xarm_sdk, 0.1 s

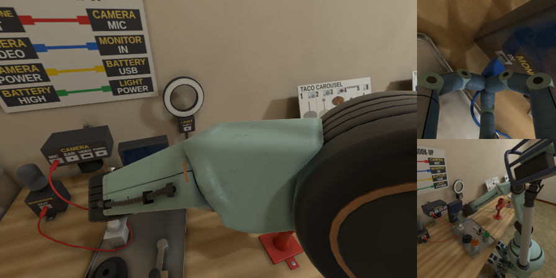R 504 260 42, 64 -7 -77, 24 -93 28, 1, tips 0 -9 133, 5 3 131, -8 6 133. Base. Camera 106 182 487, 78 -26 -56, -32 -95 0
arm.set_servo_cartesian([503.6, 260.1, 42.2, 160.3, -35.2, 26.0])
arm.set_gripper_position(4)
arm.move_thumb(0.0, -9.4, 133.2)
arm.move_index(5.3, 2.8, 130.9)
arm.move_middle(-7.5, 5.9, 133.5)
base.move(0.0, 0.0, 0.0)

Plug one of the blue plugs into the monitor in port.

arm.set_servo_cartesian([508.5, 256.9, 36.6, 160.2, -35.3, 26.0])
arm.set_gripper_position(3)
arm.move_thumb(0.0, -2.1, 128.1)
arm.move_index(-1.1, -0.7, 126.4)
arm.move_middle(1.0, -0.7, 125.9)
base.move(0.1, 0.0, 0.0)
